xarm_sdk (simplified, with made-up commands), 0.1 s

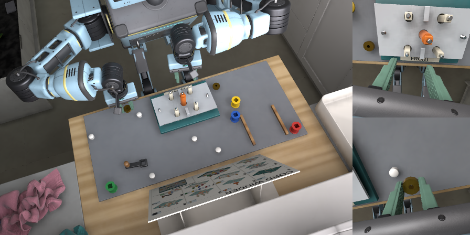R 404 -219 68, 1 0 -100, -1 -100 0, 27. L 401 24 142, 0 0 -100, -18 -98 0, 51. Base. Camera 1017 -133 1062, -45 7 -89, 30 95 -8
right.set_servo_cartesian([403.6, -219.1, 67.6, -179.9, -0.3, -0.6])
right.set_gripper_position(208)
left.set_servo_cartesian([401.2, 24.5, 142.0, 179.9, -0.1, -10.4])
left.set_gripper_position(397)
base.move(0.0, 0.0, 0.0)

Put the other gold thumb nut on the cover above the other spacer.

right.set_servo_cartesian([420.4, -171.0, 78.6, -179.2, -0.6, -0.6])
right.set_gripper_position(2)
left.set_servo_cartesian([401.3, 66.2, 126.0, 180.3, 0.2, -27.9])
base.move(-0.1, 0.0, 0.0)
